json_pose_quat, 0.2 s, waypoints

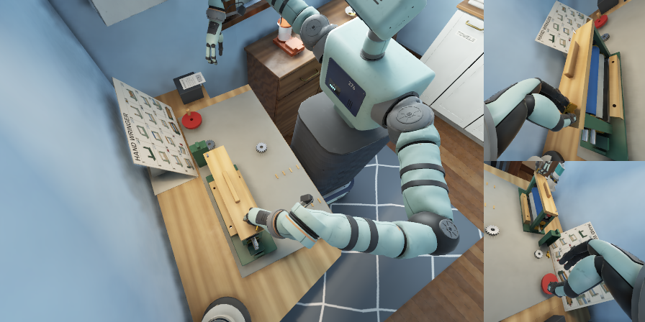R 451 -307 315, 0 0 -100, 77 64 0, 35, tips 13 15 104, 18 63 106, 3 63 105. L 574 274 224, 1 1 -100, -70 72 0, 8, tips 13 -29 104, 18 -48 105, 3 -52 105. Base. Camera 642 394 875, -14 -43 -89, -91 42 -6
{"right": {"position": [0.451, -0.307, 0.315], "rotation": [0.001, 0.423, 0.906, -0.002], "gripper": 0.035, "thumb": [0.013, 0.015, 0.104], "index": [0.018, 0.063, 0.106], "middle": [0.003, 0.063, 0.105]}, "left": {"position": [0.574, 0.274, 0.224], "rotation": [0.005, -0.377, 0.926, 0.004], "gripper": 0.008, "thumb": [0.013, -0.029, 0.104], "index": [0.018, -0.048, 0.105], "middle": [0.003, -0.052, 0.105]}, "base": [0.000, 0.000, 0.000]}

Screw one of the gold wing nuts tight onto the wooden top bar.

{"right": {"position": [0.452, -0.307, 0.315], "rotation": [0.000, 0.419, 0.908, 0.000], "gripper": 0.036, "thumb": [0.013, 0.016, 0.105], "index": [0.018, 0.064, 0.106]}, "left": {"position": [0.574, 0.275, 0.216], "rotation": [0.003, -0.349, 0.937, 0.012], "gripper": 0.000, "thumb": [0.014, -0.046, 0.098], "index": [0.017, -0.039, 0.101], "middle": [0.004, -0.044, 0.102]}, "base": [0.000, 0.000, -0.001]}
